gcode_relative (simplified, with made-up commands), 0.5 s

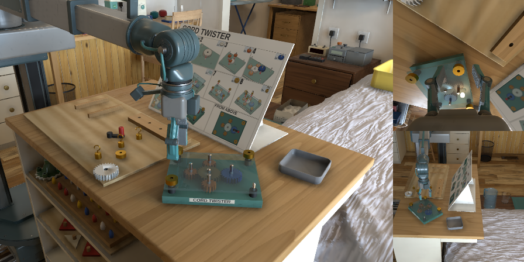R 861 67 59, 1 0 -100, -49 87 -1, 60. Base. Camera 1342 -390 430, -61 66 -44, 73 69 2

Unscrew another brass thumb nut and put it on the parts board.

G91 G1 X0.0 Y0.0 Z0.0 A0.1 B0.0 C-64.3 S60.0
